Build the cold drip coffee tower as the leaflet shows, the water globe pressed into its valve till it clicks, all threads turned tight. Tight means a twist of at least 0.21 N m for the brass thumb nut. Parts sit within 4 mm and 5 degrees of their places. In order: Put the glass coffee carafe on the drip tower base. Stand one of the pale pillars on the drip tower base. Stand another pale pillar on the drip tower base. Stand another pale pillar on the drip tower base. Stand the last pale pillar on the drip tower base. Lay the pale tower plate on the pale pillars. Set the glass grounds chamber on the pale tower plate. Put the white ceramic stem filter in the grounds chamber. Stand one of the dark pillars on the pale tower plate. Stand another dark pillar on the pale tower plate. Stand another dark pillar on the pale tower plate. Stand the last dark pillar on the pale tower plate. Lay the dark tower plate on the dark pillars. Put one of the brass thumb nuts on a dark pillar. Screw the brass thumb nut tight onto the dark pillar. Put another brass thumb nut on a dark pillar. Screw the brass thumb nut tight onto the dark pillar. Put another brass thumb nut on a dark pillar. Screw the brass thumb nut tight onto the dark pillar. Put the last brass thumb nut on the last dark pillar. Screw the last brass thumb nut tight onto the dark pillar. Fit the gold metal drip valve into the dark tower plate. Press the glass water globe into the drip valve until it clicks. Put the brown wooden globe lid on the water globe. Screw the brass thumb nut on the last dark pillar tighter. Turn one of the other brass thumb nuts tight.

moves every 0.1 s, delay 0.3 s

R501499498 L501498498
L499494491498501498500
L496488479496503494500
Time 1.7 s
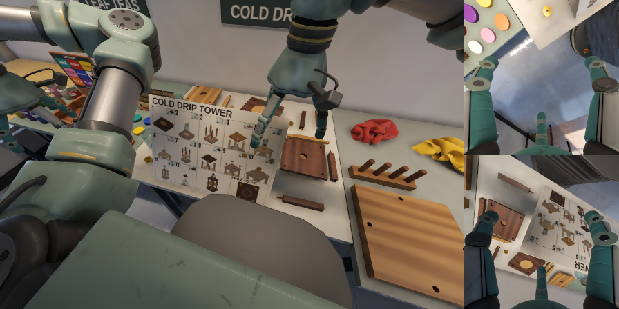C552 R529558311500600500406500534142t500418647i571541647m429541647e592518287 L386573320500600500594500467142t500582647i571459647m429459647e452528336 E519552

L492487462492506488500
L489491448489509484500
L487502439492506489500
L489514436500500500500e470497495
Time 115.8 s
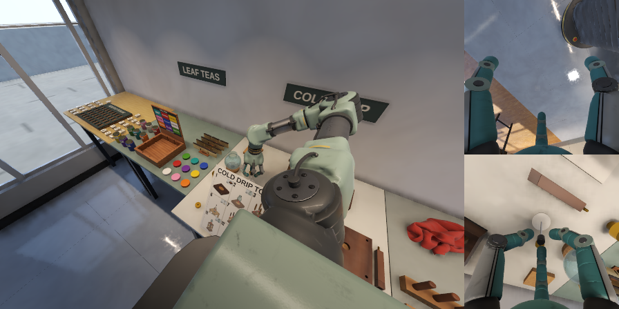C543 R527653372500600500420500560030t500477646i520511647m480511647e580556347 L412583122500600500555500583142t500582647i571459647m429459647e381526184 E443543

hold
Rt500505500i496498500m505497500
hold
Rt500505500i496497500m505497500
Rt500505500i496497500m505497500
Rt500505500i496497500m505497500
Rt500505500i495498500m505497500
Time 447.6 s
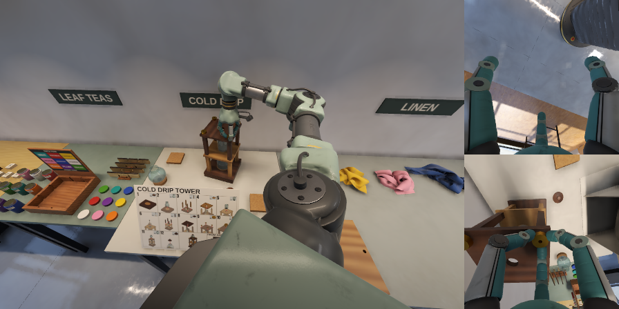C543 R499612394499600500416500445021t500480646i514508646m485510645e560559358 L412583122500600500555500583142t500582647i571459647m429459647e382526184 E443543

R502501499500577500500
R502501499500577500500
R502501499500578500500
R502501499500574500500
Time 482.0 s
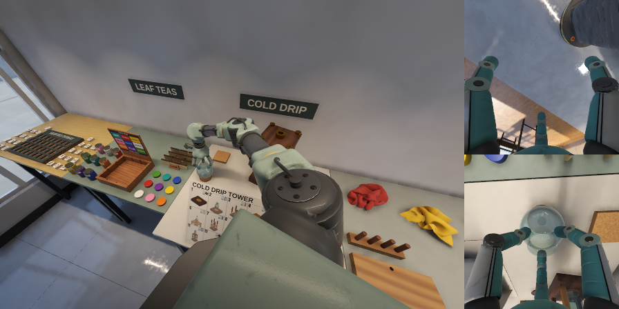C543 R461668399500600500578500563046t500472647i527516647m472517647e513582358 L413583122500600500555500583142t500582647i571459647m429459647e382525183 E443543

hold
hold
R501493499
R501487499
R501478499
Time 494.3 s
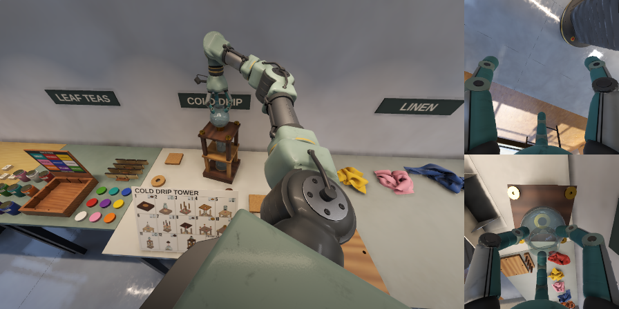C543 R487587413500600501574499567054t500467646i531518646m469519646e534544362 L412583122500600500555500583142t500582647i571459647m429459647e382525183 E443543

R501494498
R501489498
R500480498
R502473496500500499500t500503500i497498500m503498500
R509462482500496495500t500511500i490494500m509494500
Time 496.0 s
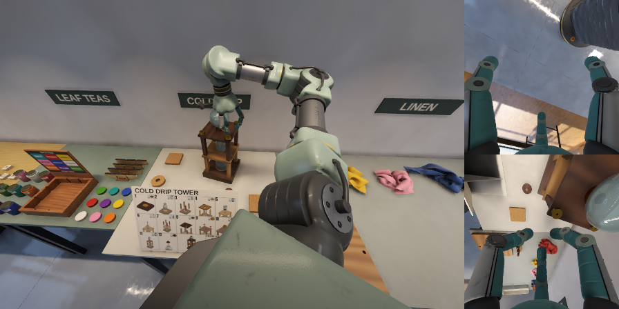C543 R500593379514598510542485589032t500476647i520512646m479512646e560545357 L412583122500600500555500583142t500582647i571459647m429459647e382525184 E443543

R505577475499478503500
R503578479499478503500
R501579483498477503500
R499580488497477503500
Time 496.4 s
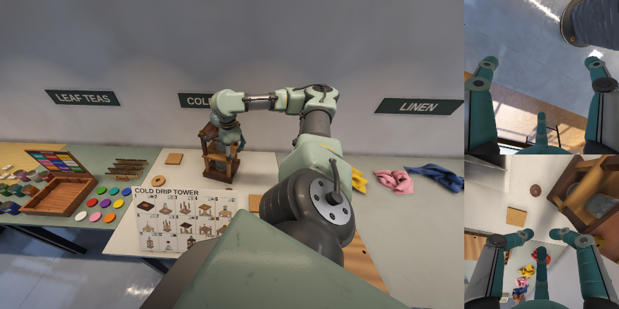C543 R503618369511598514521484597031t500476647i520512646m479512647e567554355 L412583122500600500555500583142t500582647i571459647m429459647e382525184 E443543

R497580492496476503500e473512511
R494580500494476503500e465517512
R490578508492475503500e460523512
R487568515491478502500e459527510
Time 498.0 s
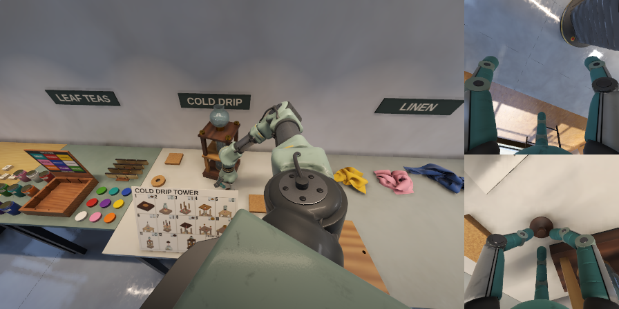C543 R497679369499600500460500592032t500476647i520512646m479512647e546570361 L412583122500600500555500583142t500582647i571459647m429459647e382525184 E443543

R501515500
R501511500
R500507499
hold
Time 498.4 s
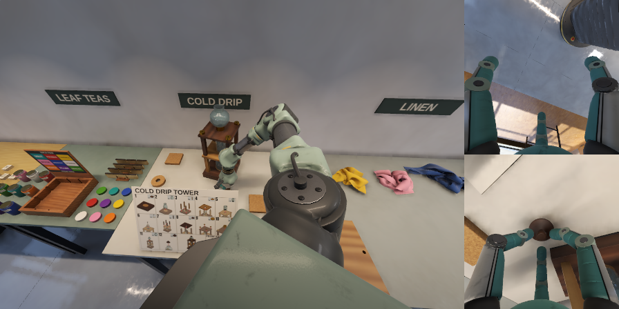C543 R498684369500600500460500592032t500476647i520512646m479512647e544572361 L412583122500600500555500583142t500582647i571459647m429459647e382525184 E443543

hold
hold
Rt500505500i497498500m505497499
hold
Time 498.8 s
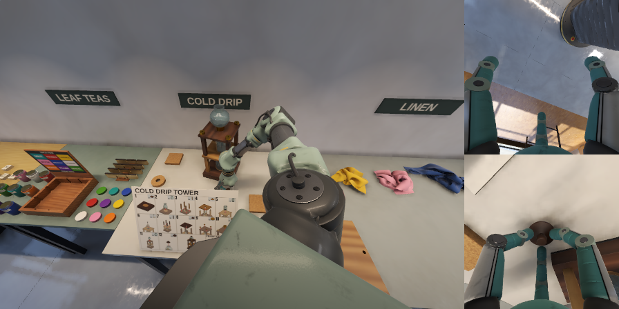C543 R498687369500600500460500592032t500476647i520512646m479512647e542574360 L412583122500600500555500583142t500582647i571459647m429459647e382525184 E443543

Rt500505500m505497500
Rt500505500i497498500m504497500
Rt500505500i497498500m504498500
Rt500505500i497498501m505497500
Rt500505500i496498500m505497500
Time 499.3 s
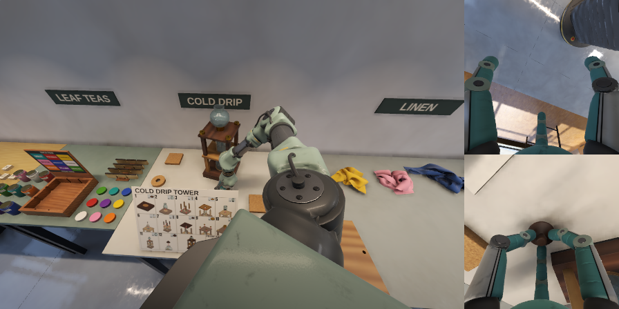C543 R498687369500600500460500592023t500481647i518510646m484510646e542574360 L412583122500600500555500583142t500582647i571459647m429459647e382525184 E443543

Rt500501500i499500500m501499500
Rt500504498i495497497m505497497
Rt500506497i493496496m507496495
hold
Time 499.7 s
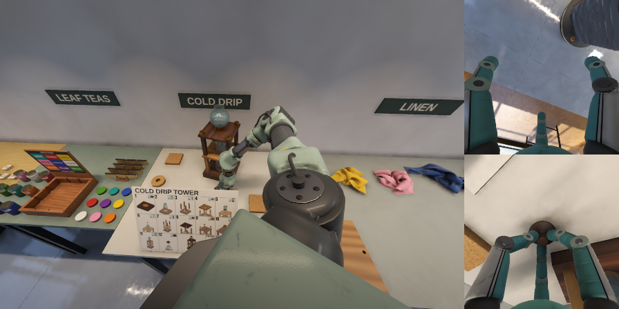C543 R498687369500600500460500592016t500486647i516509647m487508647e542574361 L412583122500600500555500583142t500582647i571459647m429459647e382525184 E443543

Rt500504498i495497498m506497497
R501499499t500503498i496498498m504497498
hold
hold
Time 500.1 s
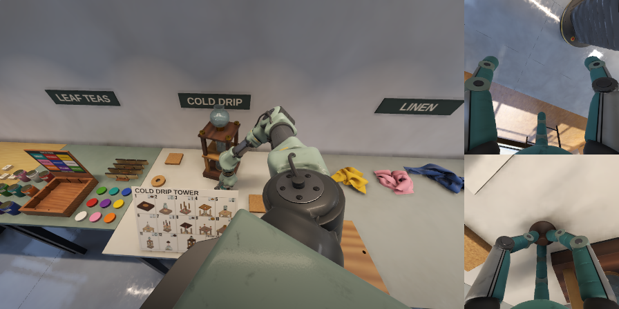C543 R498687369500600500460500592014t500486647i515509646m487507646e542574360 L412583122500600500555500583142t500582647i571459647m429459647e382525184 E443543

hold
R500495499
R500491499
R500485499
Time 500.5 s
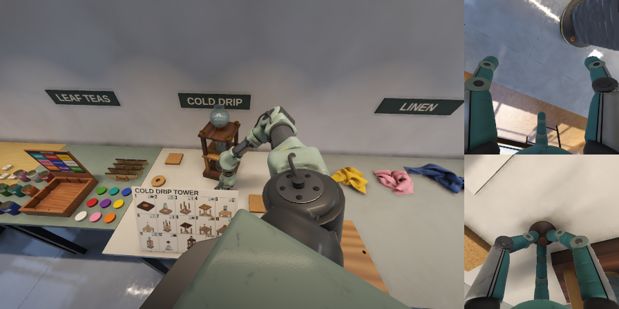C543 R498687369500600500460500592015t500486646i515509646m487507646e542574360 L412583122500600500555500583142t500582647i571459647m429459647e382525184 E443543

R498479499
R481471498
R461463497
R446456496
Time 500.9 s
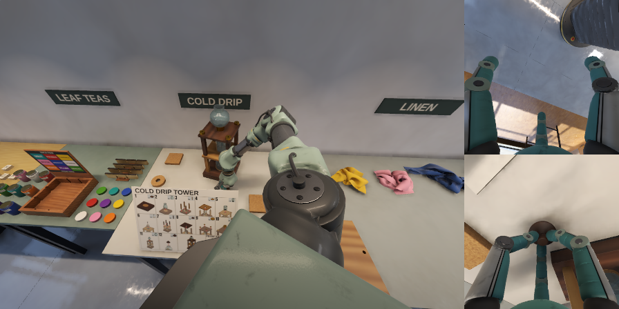C543 R498685369500600500460500592015t500486646i515509646m487507646e543573360 L412583122500600500555500583142t500582647i571459647m429459647e382525184 E443543

R441452497e465483506
R442448499500498500500e461479506
R444445501500496500500e463477504
R447443504500494500500
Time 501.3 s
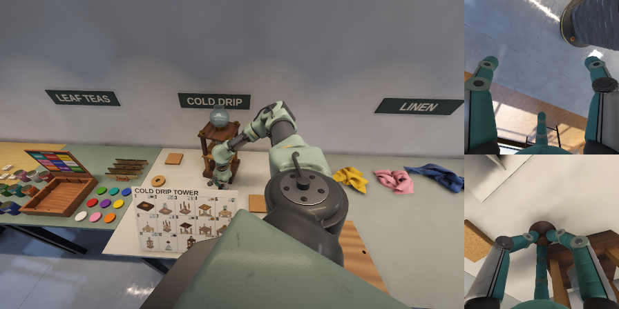C543 R488675369500600500460500592015t500486646i515509646m487507646e540569362 L412583122500600500555500583142t500582647i571459647m429459647e382525184 E443543

R450440506500492500500
R454438509500491499500
R457437511500490499500
R460434514499489500500
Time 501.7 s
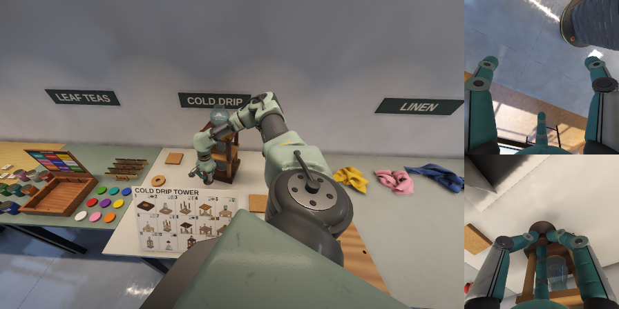C543 R470658369500600500457500590015t500486646i515509646m487507646e530562363 L412583122500600500555500583142t500582647i571459647m429459647e382525184 E443543

R464433516499488500500
R469431519500486500500
R475429521500485500500
R481428523500485500500
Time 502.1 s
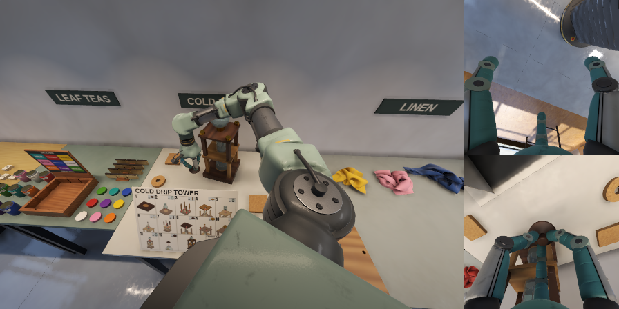C543 R455639373501600500447501585015t500486646i515509646m487507646e520554363 L413583122500600500555500583142t500582647i571459647m429459647e382526184 E443543

R487428526500484500500i497497498m505498498
R495429529500483499500
R503430531500482499500
R513432533500482499500
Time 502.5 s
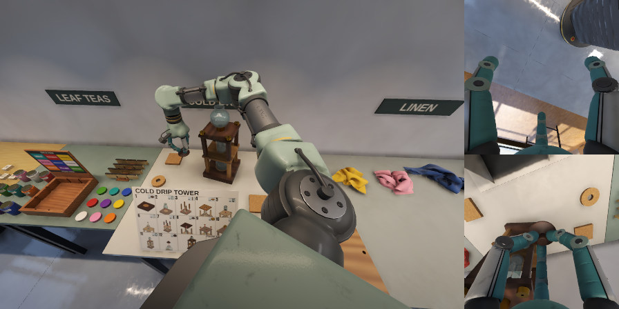C543 R445616380501600499435501576015t500486646i515509646m487507646e513545361 L413583122500600500555500583142t500582647i571459647m429459647e382525183 E443543

R523436535499482500500
R535442536499482500500
R546450536500483500500
R556460535500484500500
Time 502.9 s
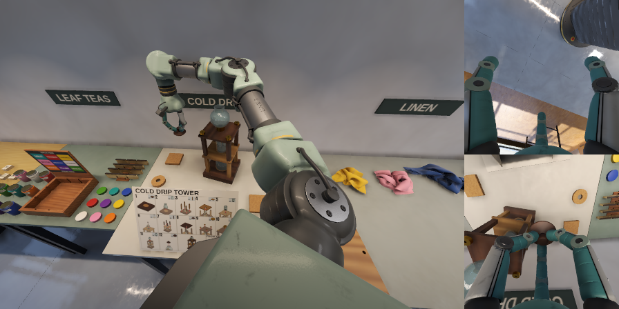C543 R445594390502600499421502561015t500486646i516508646m488508646e508537359 L413583122500600500555500583142t500582647i571459647m429459647e382525183 E443543

R563469533500486499500
R568480530500487499500
R569488527500490499500i495498498m504497498
R564495522500493500500e533502504
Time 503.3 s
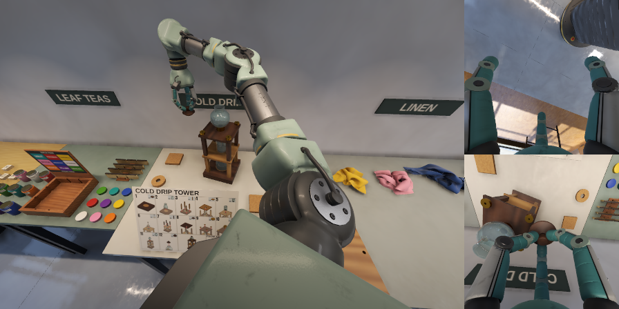C543 R458577402502600499411502545015t500486646i516508646m488508646e511532358 L413583122500600500555500583142t500582647i571459647m429459647e382525183 E443543

R554499516500496500500e529502502
R536500509
hold
hold
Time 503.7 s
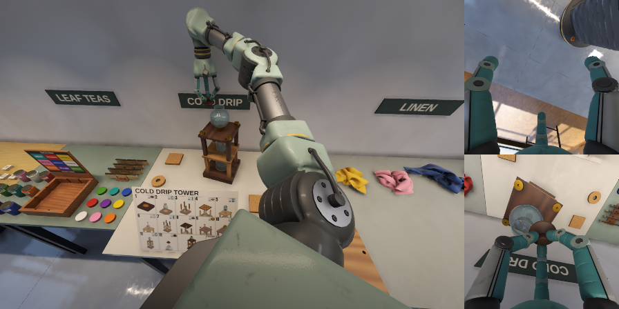C543 R479572412502600499406503533015t500486646i515508646m488508646e521531360 L413583122500600500555500583142t500582647i571459647m429459647e382525183 E443543

hold
hold
hold
hold
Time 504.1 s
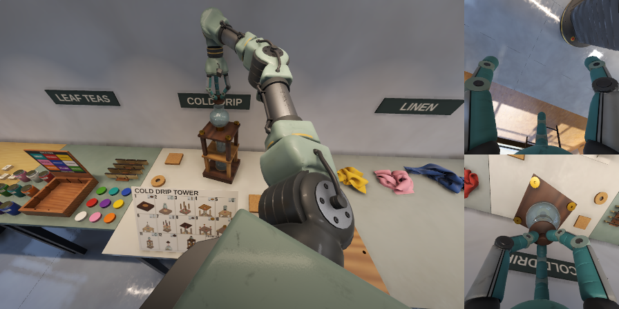C543 R487572414502600499405502532015t500486646i515508646m488508646e527531360 L412583122500600500555500583142t500582647i571459647m429459647e382525183 E443543

R502506497501500500500
R502513497
R501516497
R501513498
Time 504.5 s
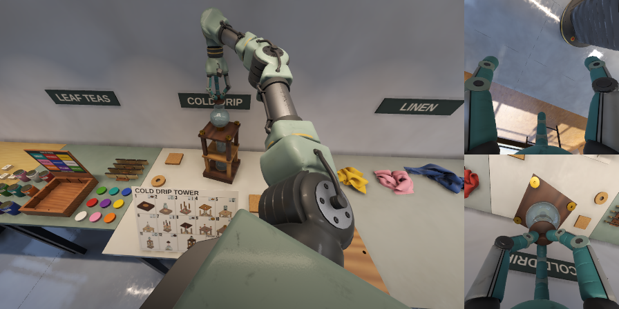C543 R488572414502600499405503532015t500486646i515508646m488508646e527531360 L413583122500600500555500583142t500582647i571459647m429459647e382525183 E443543

R501508498500500501500
R501505498
hold
hold
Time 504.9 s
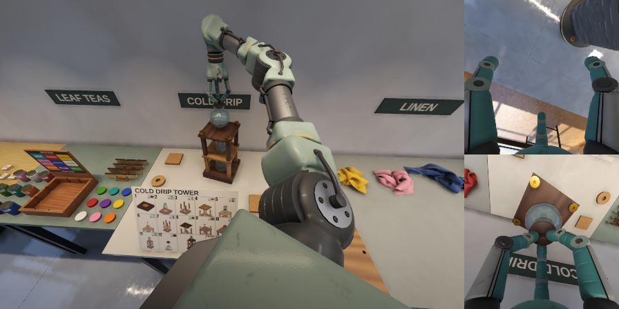C543 R488576414503600499405503532015t500486646i515508646m488508646e530534361 L412583122500600500555500583142t500582647i571459647m429459647e382525183 E443543

R501499498
hold
hold
Rt500502499i498499499m502498499
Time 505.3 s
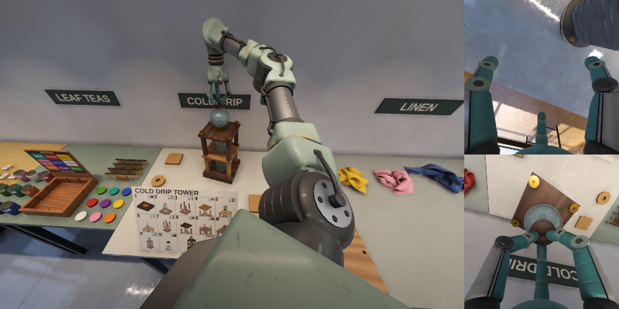C543 R488578414502600499405502532015t500486646i515508646m488508646e531535361 L412583122500600500555500583142t500582647i571459647m429459647e382525183 E443543

Rt500501500i499500500m501500500
Rt500498500i501501500m499501500
Rt500497500i503501500m497502500
Rt500496500i504502500m496502500
Rt500492500i506504500m493504500
Ri503502500
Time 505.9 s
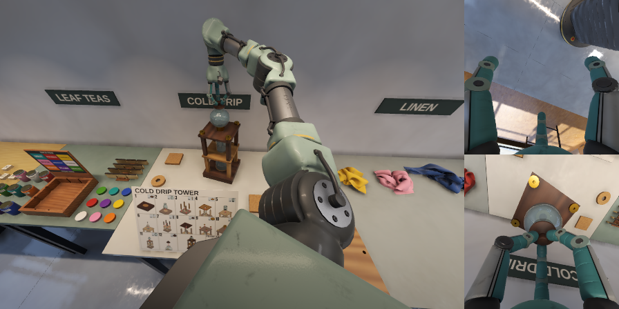C543 R488578414502600499405502532016t500485647i516509646m487508647e531535361 L412583122500600500555500583142t500582647i571459647m429459647e382525183 E443543

Rm496502500
hold
hold
R501496498
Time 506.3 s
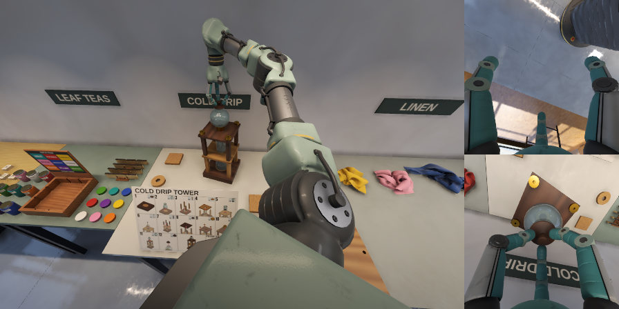C543 R488578414502600499405502532030t500478647i521512646m481511647e531535361 L412583122500600500555500583142t500582647i571459647m429459647e382525183 E443543

R501492498
R501484498
R501477498
R501473495
R503474489
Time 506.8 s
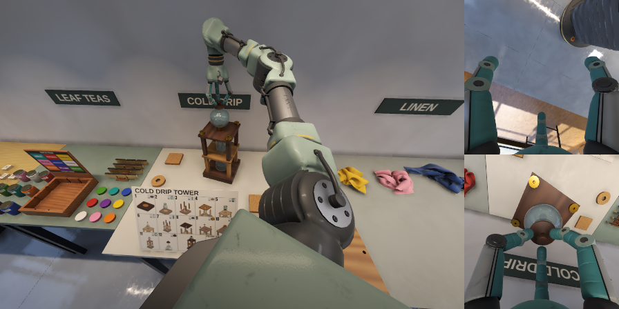C543 R488578414502600499405502532032t500476647i521512646m480512647e530535361 L412583122500600500555500583142t500582647i571459647m429459647e382525183 E443543

R505476483
R507477479
R509479474
R510483467
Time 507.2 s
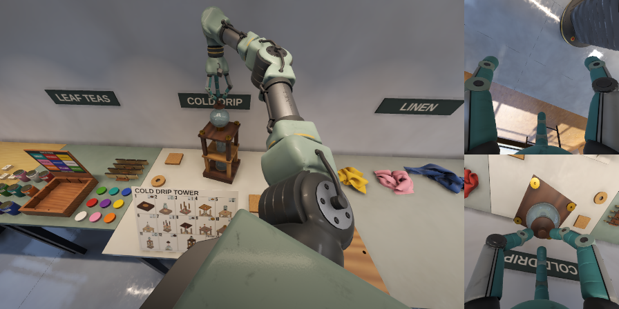C543 R488570413502600499405502532032t500476647i521512646m480512647e529531360 L413583122500600500555500583142t500582647i571459647m429459647e382525183 E443543

R512488462
R512491458
R513492457
R513492457
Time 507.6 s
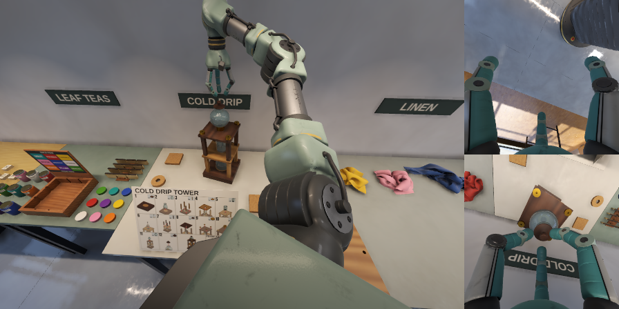C543 R490564406502600500405502532032t500476647i521512646m480512647e537528358 L413583122500600500555500583142t500582647i571459647m429459647e382525183 E443543

R513492457
R513492457e526491490
R511493464e521487489
R507495477
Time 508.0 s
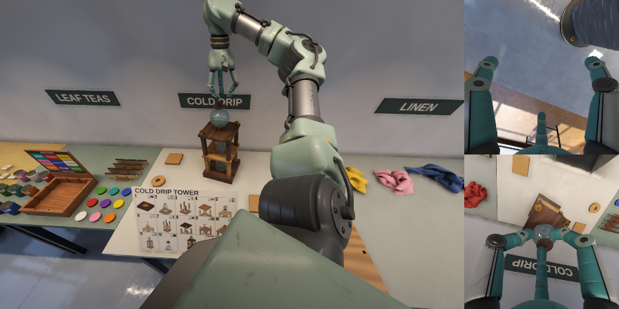C543 R494561393502600500405501532032t500476647i521512646m480512647e548528357 L412583122500600500555500583142t500582647i571459647m429459647e382525184 E443543

R504497488
hold
hold
hold
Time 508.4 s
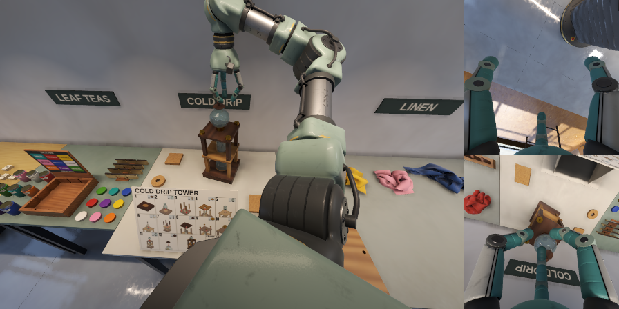C543 R497560381502600500405501532032t500476647i521512646m480512647e556525353 L412583122500600500555500583142t500582647i571459647m429459647e382525184 E443543

hold
R501500499
R501503499501503498500
R500508500503507497500
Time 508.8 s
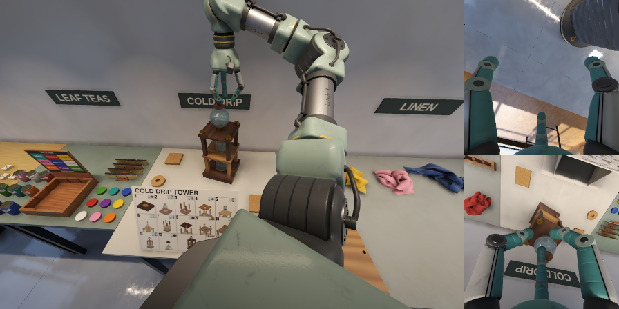C543 R497559380502600499405502532032t500476647i521512646m480512647e557525353 L412583122500600500555500583142t500582647i571459647m429459647e382525184 E443543

R499514500504511495500e493504504
R498521501506516493500e493508505
R497527501508520492500e490510507
R497532501511523492500e490512507
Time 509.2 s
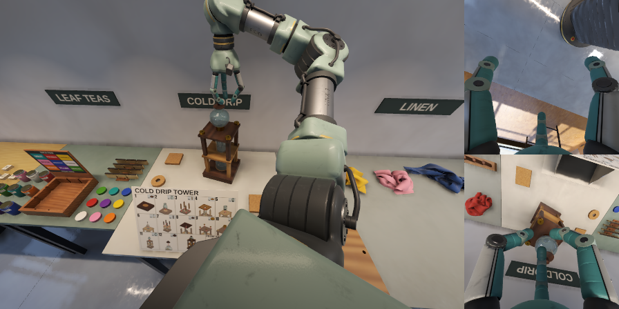C543 R497561380503600500406503534032t500476647i521512646m480512647e556525353 L412583122500600500555500583142t500582647i571459647m429459647e382525184 E443543

R497536500513526492500e488514508
R498539499515527493500e489516508
R498540498517529495500e489517508
R498542497519529497500e489518508
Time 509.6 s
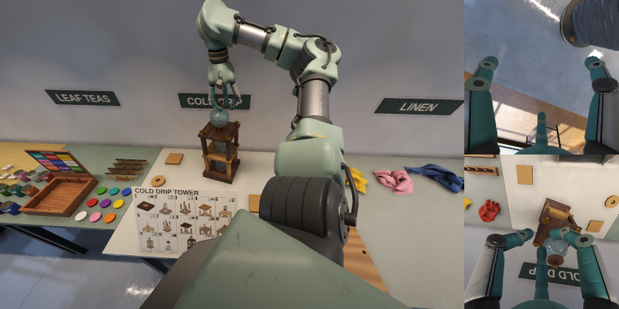C543 R496569381512599507415507553032t500476647i521512646m480512647e554528355 L412583122500600500555500583142t500582647i571459647m429459647e382525184 E443543

R497542496520529500500e491518507
R497542494521528502500e490519507
R497540492521527505500e491522507
R498539491520525507500e493521506
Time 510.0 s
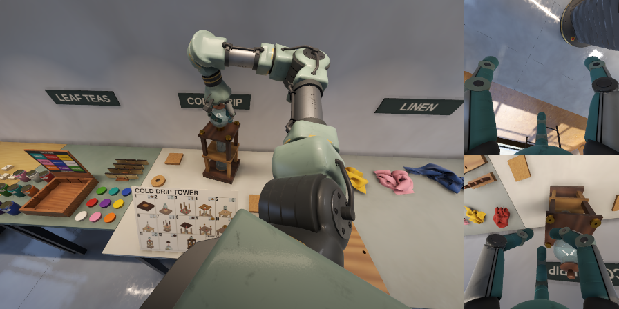C543 R496582382524595519437500577032t500476647i521512646m480512647e551533358 L412583122500600500555500583142t500582647i571459647m429459647e382525184 E443543

R498536489519523510500e495521505
R498533488517521511500e495518504
R498529488515518512500e496517503
R498525488513516512500e495515502
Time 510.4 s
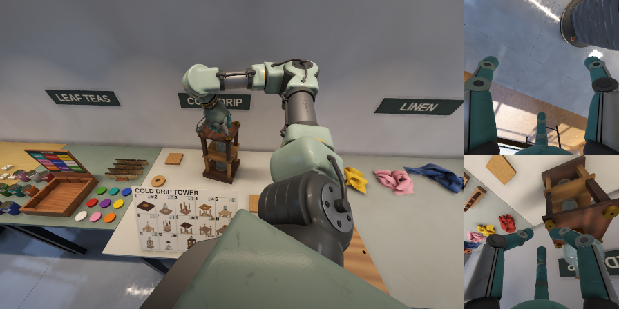C543 R495596380529590533463479591032t500476647i521512646m480512647e548540360 L412583122500600500555500583142t500582647i571459647m429459647e382525184 E443543

R498520489510513511500e498514502
R498516490508511509500
R499511492506508507500
R500507494504505505500
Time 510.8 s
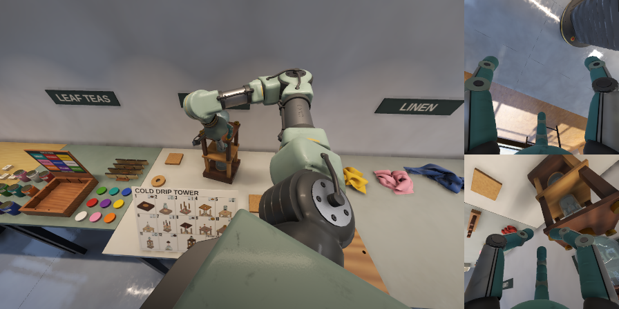C543 R494606377526587543487459590032t500476647i521512646m480512647e548545361 L412583122500600500555500583142t500582647i571459647m429459647e382525184 E443543

hold
hold
hold
hold
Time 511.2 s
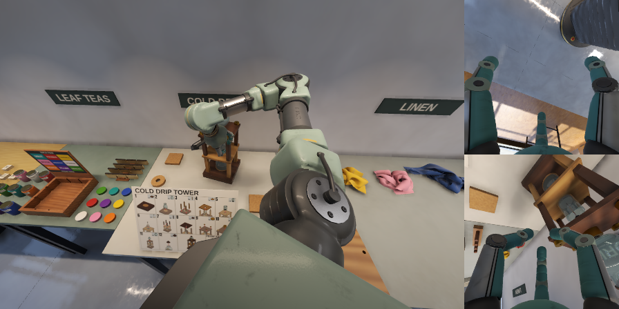C543 R493611375523585547500452588032t500476647i521512646m480512647e547548361 L412583122500600500555500583142t500582647i571459647m429459647e382525184 E443543

R501509501501502503500t500495500i504503500m495502500
R502520504503505505500
R504532508505508508500m496502500
R505540512506509510500
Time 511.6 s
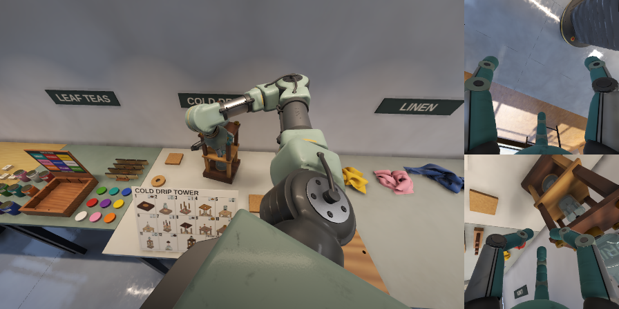C543 R493612375523585547501451587032t500476647i521512646m479512647e547548361 L412583122500600500555500583142t500582647i571459647m429459647e382525184 E443543

R506545517507510511500
R507546520507510511500
R507541521506507509500
R507534520
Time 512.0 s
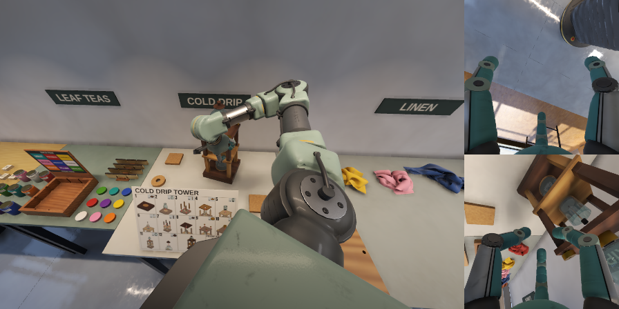C543 R494622378520584550513447584041t500471647i525515646m475514647e548552361 L412583122500600500555500583142t500582647i571459647m429459647e382525184 E443543

R506527517
R506521513
R505517510
R504513508
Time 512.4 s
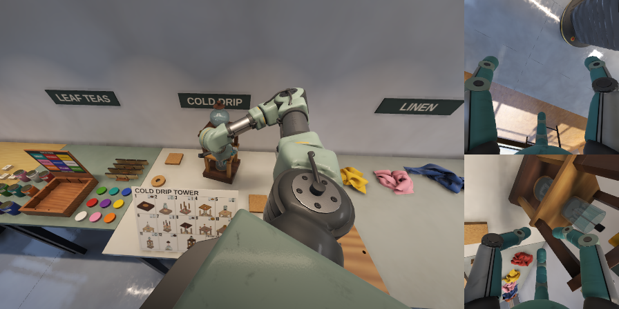C543 R495636385516583553524444579042t500471647i525515646m475514647e550558361 L412583122500600500555500583142t500582647i571459647m429459647e382525184 E443543

R503509506
R502505504
hold
hold
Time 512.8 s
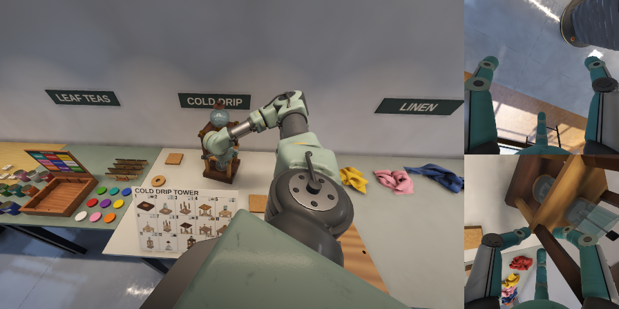C543 R497642388516583554524444579042t500471647i525515646m475514647e550560361 L412583122500600500555500583142t500582647i571459647m429459647e382525184 E443543

hold
R500499499t500504500i497498500m504498500
Rt500512500i490494500m511494500
Rt500512500m511494500
Rt500508500i490494500m507496500
